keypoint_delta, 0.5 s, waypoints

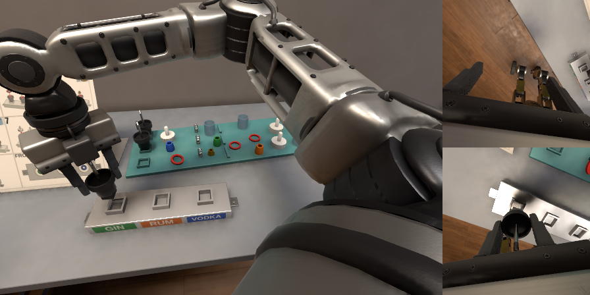R -225 280 235, -1 100 0, 73 0 68, 46. L -473 105 10, 0 100 0, 68 0 74, 110. Base. Head -47 41. Camera 1283, 0 65 76, 100 0 0

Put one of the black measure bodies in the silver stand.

R501529500503501504497501498 L500500500 B500500500
